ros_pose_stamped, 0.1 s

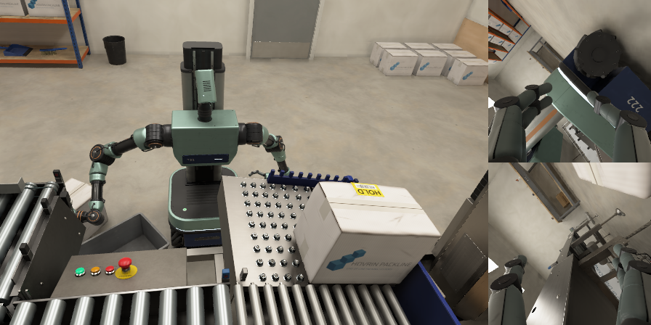R 252 -770 374, -8 -99 6, 59 -10 -80, 126, tips 0 -75 146, 12 74 146, -12 74 146. L -161 308 171, -14 -98 -13, 75 -2 -66, 52, tips 0 35 145, 12 -34 147, -12 -34 147. Camera 1452 -63 1613, -77 15 -62, 14 99 7
right_pose: {position: {x: 0.2516, y: -0.7699, z: 0.3741}, orientation: {x: 0.240, y: 0.642, z: -0.700, w: 0.198}}
right_gripper: {position: 0.1261}
right_thumb: {thumb_x: 0.0000, thumb_y: -0.0752, thumb_z: 0.1456}
right_index: {index_x: 0.0115, index_y: 0.0736, index_z: 0.1464}
right_middle: {middle_x: -0.0115, middle_y: 0.0744, middle_z: 0.1464}
left_pose: {position: {x: -0.1610, y: 0.3077, z: 0.1706}, orientation: {x: 0.355, y: 0.661, z: -0.620, w: 0.230}}
left_gripper: {position: 0.0523}
left_thumb: {thumb_x: 0.0000, thumb_y: 0.0353, thumb_z: 0.1454}
left_index: {index_x: 0.0115, index_y: -0.0340, index_z: 0.1465}
left_middle: {middle_x: -0.0115, middle_y: -0.0341, middle_z: 0.1468}

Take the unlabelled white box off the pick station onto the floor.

right_pose: {position: {x: 0.2626, y: -0.7802, z: 0.3596}, orientation: {x: 0.281, y: 0.660, z: -0.675, w: 0.173}}
right_thumb: {thumb_x: 0.0000, thumb_y: -0.0746, thumb_z: 0.1457}
right_index: {index_x: 0.0115, index_y: 0.0740, index_z: 0.1463}
right_middle: {middle_x: -0.0115, middle_y: 0.0738, middle_z: 0.1459}
left_pose: {position: {x: -0.1793, y: 0.3119, z: 0.1721}, orientation: {x: 0.360, y: 0.663, z: -0.621, w: 0.212}}
left_gripper: {position: 0.0525}
left_thumb: {thumb_x: 0.0000, thumb_y: 0.0356, thumb_z: 0.1455}
left_index: {index_x: 0.0115, index_y: -0.0343, index_z: 0.1466}
left_middle: {middle_x: -0.0115, middle_y: -0.0344, middle_z: 0.1469}
